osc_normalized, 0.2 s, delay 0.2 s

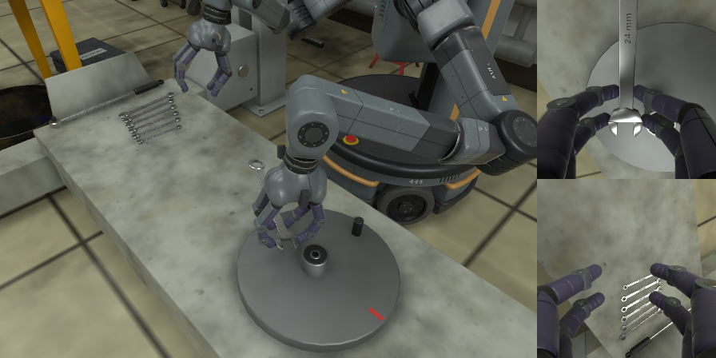R 635 193 186, 30 19 -93, 85 38 35, 64, tips 22 -42 176, 22 42 176, -22 42 176, -22 -42 176. L 392 647 114, 14 0 -99, -94 -30 -14, 15, tips 22 16 175, 22 -18 175, -22 -31 175, -22 30 175. Camera 397 1176 726, 3 -74 -67, -100 -4 0

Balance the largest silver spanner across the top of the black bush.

[0.000, 0.000, 0.000, 0.000, 0.000, 0.000, 0.14, 0.000, 0.000, 0.000, 0.000, 0.000, 0.000, 0.000, 0.000, 0.000, 0.000, 0.000, 0.000, -0.171, 0.201, 0.004, -0.026, 0.072, -0.038, 1.00, 0.000, 0.000, 0.000, 0.000, 0.000, 0.000, 0.000, 0.000, 0.000, 0.000, 0.000, 0.000]
